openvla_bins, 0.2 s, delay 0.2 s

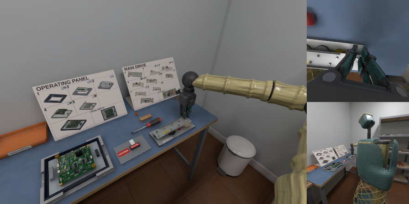R 191 74 843, 0 82 58, 92 -22 31, 13. Base. Head -20 35. Camera 605, 0 -81 -58

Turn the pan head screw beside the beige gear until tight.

126 130 124 128 61 82 29 128 128 128 128 128
